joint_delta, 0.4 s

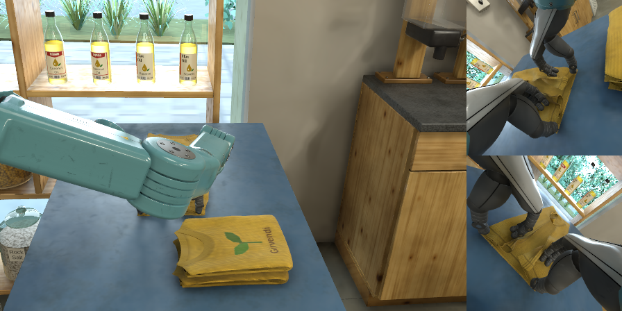R joints 70 40 -81 77 89 -41 -29, 564 -166 820, 1 2 -100, 54 84 2, 38, tips 15 20 124, 21 74 126, 4 73 125. L joints 54 -12 -76 73 3 -96 88, 474 -101 820, 2 0 -100, -96 -28 -2, 37, tips 15 -21 125, 22 -73 126, 4 -73 125. Torso joints 301. Base. Camera -63 -883 1417, 64 62 -45, 71 -70 5

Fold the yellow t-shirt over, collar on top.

R497496500493500502496493t500507499i500495499m500497499 L498499499493498506501496t500496499i500503500m500501499 B500500500
